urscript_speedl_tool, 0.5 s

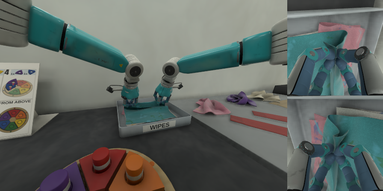R 90 179 513, -14 86 48, -50 36 -79, 4, tips 0 -12 121, 5 0 120, 0 6 121, -6 0 120. L -74 177 469, -15 87 48, -85 -36 38, 4, tips 0 10 120, 8 0 120, 0 -8 120, -9 0 120. Base. Camera 240, 0 27 96, 100 0 0

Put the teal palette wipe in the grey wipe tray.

speedl(in_tool([0.028, 0.032, -0.007, -0.22, 0.22, 0.00]), a=5) # right
rq_move(255) # right
set_thumb([0.000, 0.000, 0.000]) # right
set_index([0.000, 0.000, 0.000]) # right
set_middle([0.000, 0.000, 0.000]) # right
set_ring([0.000, 0.000, 0.000]) # right
speedl(in_tool([0.031, -0.030, -0.008, 0.21, 0.21, 0.00]), a=5) # left
rq_move(255) # left
set_thumb([0.000, 0.000, 0.000]) # left
set_index([0.000, 0.000, 0.000]) # left
set_middle([0.000, 0.000, 0.000]) # left
set_ring([0.000, 0.000, 0.000]) # left
set_base([0.000, 0.000, 0.000])
